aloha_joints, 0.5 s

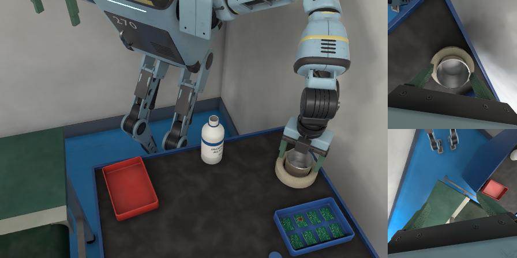R joints 158 6 -91 74 -51 103 -108, 432 13 1227, 0 0 -100, 0 100 0, 110. L joints 29 124 -43 95 129 -53 -23, 312 662 920, 0 1 -100, 1 100 1, 87. Torso joints 397. Camera 978 713 1699, -59 -33 -74, -49 87 0
[0.501, 2.161, -0.757, 1.657, 2.249, -0.921, -0.401, 0.79, 2.763, 0.112, -1.593, 1.296, -0.894, 1.803, -1.883, 1.00, 0.397]

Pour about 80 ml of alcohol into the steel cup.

[0.513, 2.202, -0.756, 1.659, 2.285, -0.946, -0.422, 1.00, 2.764, 0.113, -1.592, 1.296, -0.893, 1.804, -1.883, 1.00, 0.397]
